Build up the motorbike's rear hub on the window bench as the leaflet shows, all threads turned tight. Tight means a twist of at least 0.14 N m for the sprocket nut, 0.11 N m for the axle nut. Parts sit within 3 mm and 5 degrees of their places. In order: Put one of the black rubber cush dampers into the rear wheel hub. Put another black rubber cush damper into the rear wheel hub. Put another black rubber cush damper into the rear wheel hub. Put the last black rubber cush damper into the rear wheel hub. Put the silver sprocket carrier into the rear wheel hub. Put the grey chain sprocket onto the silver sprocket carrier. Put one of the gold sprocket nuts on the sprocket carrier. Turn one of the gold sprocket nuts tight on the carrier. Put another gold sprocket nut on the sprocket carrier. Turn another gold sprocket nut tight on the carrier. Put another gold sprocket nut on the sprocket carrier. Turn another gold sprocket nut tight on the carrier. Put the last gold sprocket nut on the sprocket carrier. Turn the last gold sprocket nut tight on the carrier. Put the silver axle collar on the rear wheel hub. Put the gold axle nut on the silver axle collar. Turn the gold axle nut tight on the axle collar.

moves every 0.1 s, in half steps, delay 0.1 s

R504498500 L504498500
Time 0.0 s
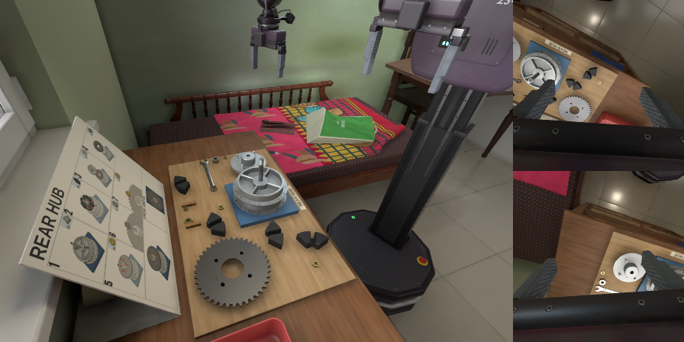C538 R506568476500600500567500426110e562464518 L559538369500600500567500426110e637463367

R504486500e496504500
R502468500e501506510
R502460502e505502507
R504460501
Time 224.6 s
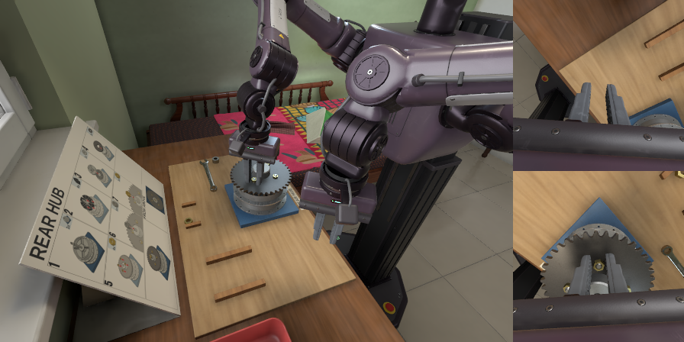C538 R496608380500600500401500512018e508506448 L529598329500600500405500530019e591506293

R508498503498392500500
R504498503500398500500
R502498504500438500500
R502500502500480500500
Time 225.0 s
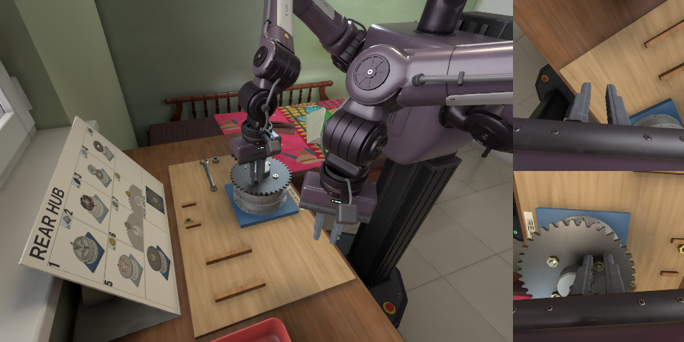C538 R497608380500600500415500447012e511502447 L529598329500600500405500530019e591506293

hold
hold
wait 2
R500500502500546500500e492508501
R498500500500592500500
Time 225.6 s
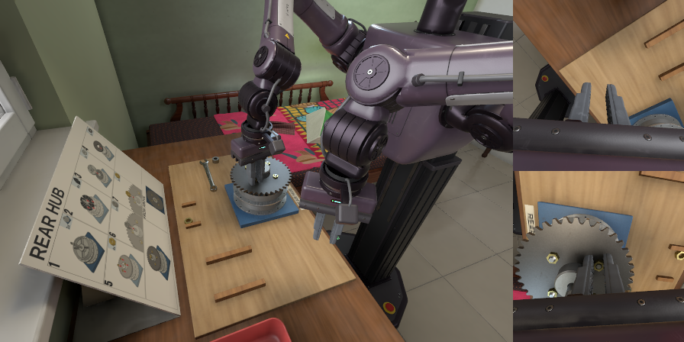C538 R497608380500600500413500450012e510502447 L529598329500600500405500530019e591506293

R496500502500608500500
R496500502498608500500
R496500502498610500500
R497500504500610500500e485526506
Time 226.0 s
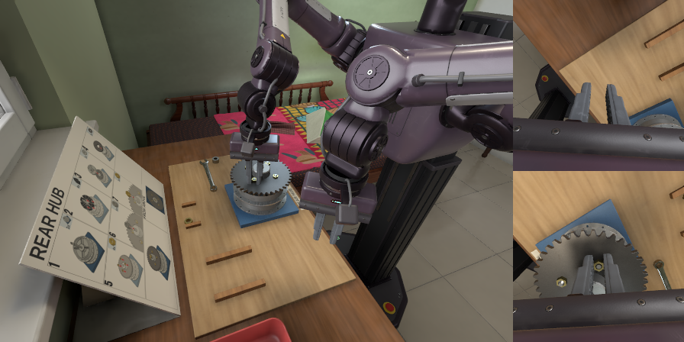C538 R496608380500600500404500529012e506508449 L529598329500600500405500530019e591506293

R497500504500608500500
R499500506500608500510
R499500506500610500506
R499500506500594500500e489520505
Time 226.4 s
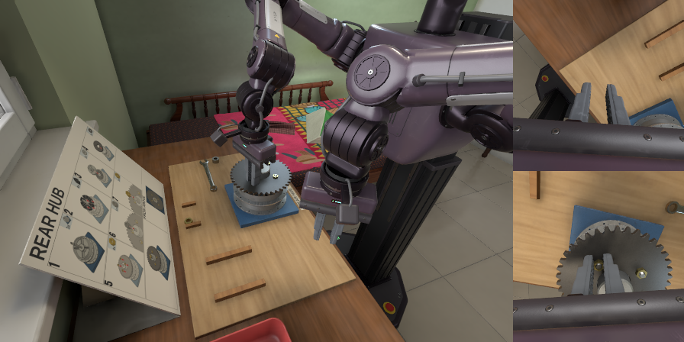C538 R495608381500600500458500591012e502514452 L529598329500600500405500530019e591506293

R500498504500516500500
R502498500500432500500
R504498498500396502500
R506500499500392502500e516474486
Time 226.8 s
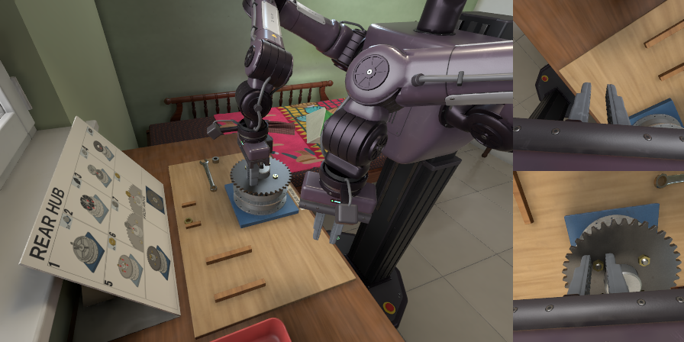C538 R495608381500600500452500588018e503512451 L529598329500600500405500530019e591506293

R506498499500392500500
R506498499500390500500
R504498501500392500500
R504500503500392498488e519472490
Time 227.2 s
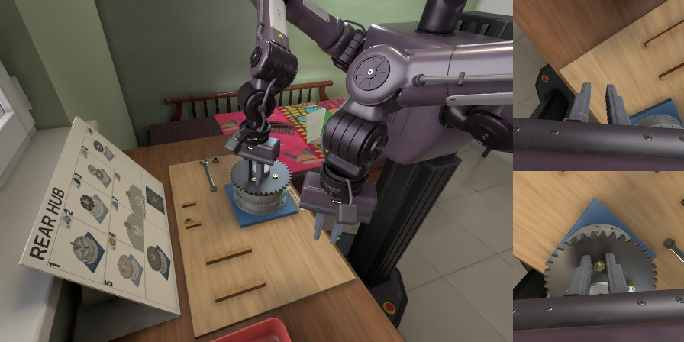C538 R496608380499600500403499523018e507506448 L529598329500600500405500530019e591506293

R506500503500390498500
R506498503498406500500
R502498504498484500500
R498498502500568500500
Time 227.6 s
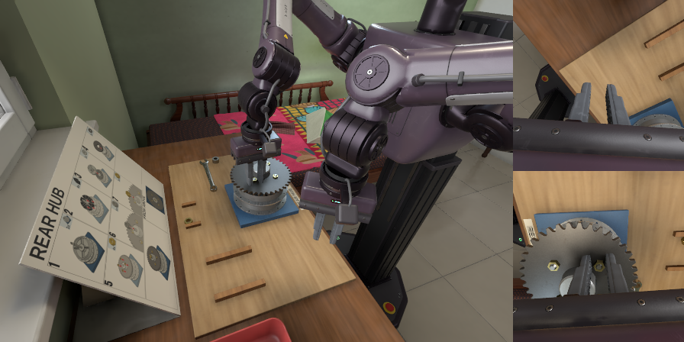C538 R497608380500600500411500455013e510502447 L529598329500600500405500530019e591506293

R496498502500604500500
R496498502500608500500
R497498504500610500500e483526506
R497498504500610500500
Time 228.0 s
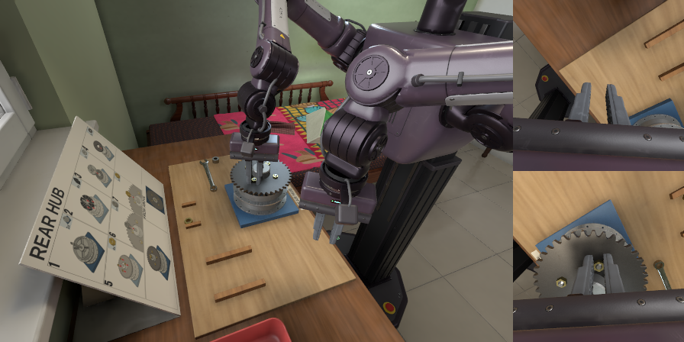C538 R496608380500600500404500529012e506508449 L529598329500600500405500530019e591506293

R499498506500608500500
R499498506500608500510
R499498506500608500506e489522505
R501498506500594500500
